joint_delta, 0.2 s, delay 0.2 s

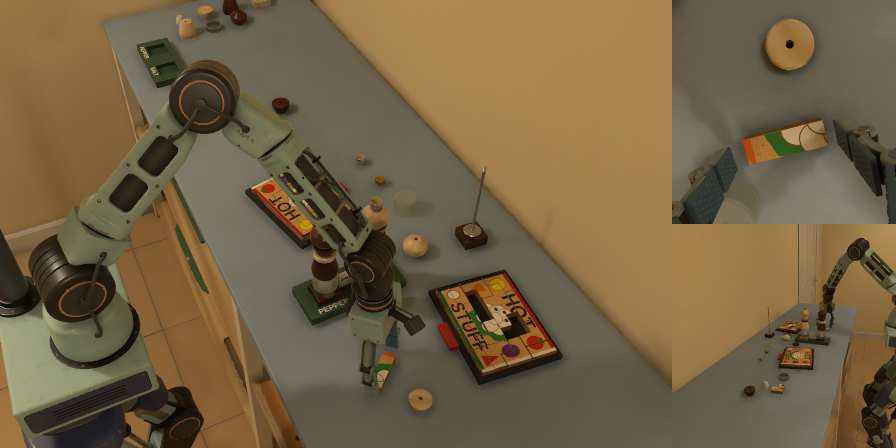R joints -7 41 -37 109 37 35 -2, 485 -201 38, 8 -9 -99, -76 -65 -1, 94. Torso joints 388. Base. Camera 97 -806 1135, 30 63 -72, 90 -43 0

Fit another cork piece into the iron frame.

R504505505499503496497479 B500500500
